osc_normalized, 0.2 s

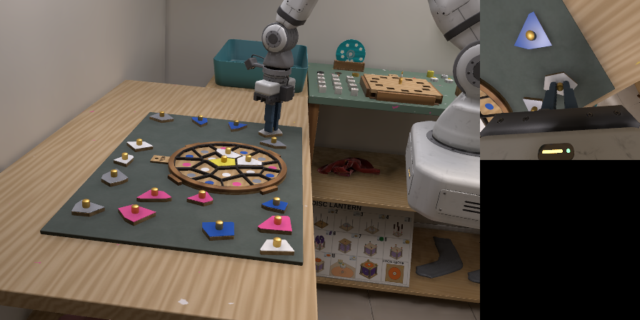R 500 -109 30, 0 0 -100, -40 -92 0, 12. Camera 269 1085 447, 23 -89 -39, -96 -28 7

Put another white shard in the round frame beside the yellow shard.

[0.000, 0.000, 0.005, 0.000, 0.000, 0.000, 1.00]
